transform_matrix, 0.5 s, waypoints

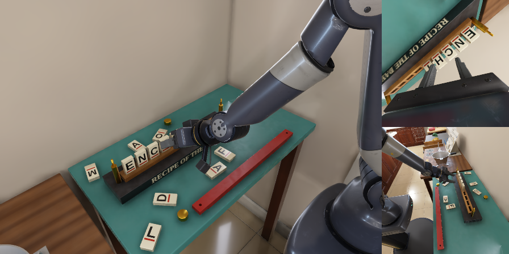R 533 183 126, 76 18 -62, 11 91 40, 50. Camera 83 506 626, 59 -52 -62, -68 -73 -3
matrix: -0.642 0.112 0.759 0.533 0.376 0.908 0.185 0.183 -0.668 0.404 -0.625 0.126; gripper: 0.050

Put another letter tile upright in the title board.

matrix: -0.781 0.452 0.431 0.490 0.607 0.712 0.354 0.253 -0.146 0.538 -0.830 0.111
